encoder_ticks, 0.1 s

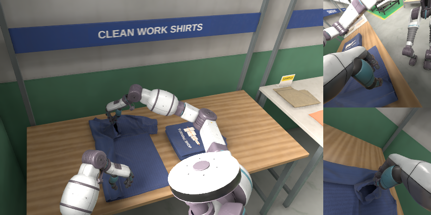R joints 107 61 -56 90 81 -65 0, 859 -388 131, 7 4 -100, 90 43 8, 0, tips 21 54 153, 30 64 155, 5 60 154. L joints 100 26 -56 112 103 -93 -46, 554 -55 87, 0 0 -100, 62 78 0, 35, tips 22 -30 153, 30 -86 155, 6 -85 155. Torso joints 282. Base. Camera 49 607 1262, 34 -70 -62, -87 -49 8
3264,2742,1407,3076,2969,1310,2044,0,21,54,153,30,64,155,5,60,154,3188,2345,1409,3320,3224,989,1530,35,22,-30,153,30,-86,155,6,-85,155,282,0,0,2048

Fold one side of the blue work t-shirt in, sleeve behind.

3284,2715,1407,3061,2958,1291,2055,0,25,83,140,28,42,145,7,51,149,3188,2345,1409,3320,3224,989,1530,35,21,-29,153,30,-86,155,6,-86,155,282,0,0,2048
